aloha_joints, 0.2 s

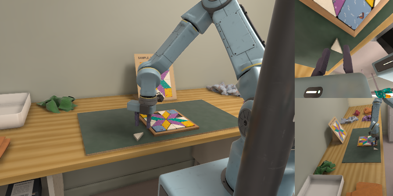R joints 18 44 51 126 -71 45 -72, 437 141 58, 0 0 -100, -68 -73 0, 36. Torso joints 435. Base. Camera -214 424 405, 87 -37 -32, -38 -92 4
[0.305, 0.769, 0.882, 2.204, -1.239, 0.787, -1.263, 0.49, 0.435, 0.000, 0.000, 0.000]

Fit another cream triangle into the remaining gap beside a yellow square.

[0.242, 0.788, 0.861, 2.196, -1.259, 0.774, -1.196, 0.49, 0.435, 0.000, 0.000, 0.000]
